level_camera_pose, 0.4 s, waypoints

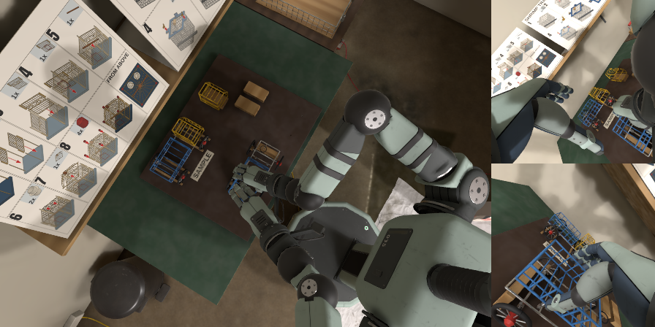R 3 971 122, -25 97 4, -84 -23 49, 70, tips 13 -4 104, 18 78 105, 4 78 105, -10 79 102. L 17 776 51, -16 94 29, 61 33 -73, 81, tips 13 11 103, 18 -89 104, 3 -90 105, -11 -90 102. Base. Camera 1099, 0 98 18, 100 0 0
R501743281475597504416477549070t500500500i500500500m500500500r500500500 L504694263484594529561533427081t500500500i500500500m500500500r500500500 B500500500

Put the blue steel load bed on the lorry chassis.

R501745280476597504416477549055t500511502i500494501m500498500r501499500 L504694263484595528561532427081t500500501 B500501500
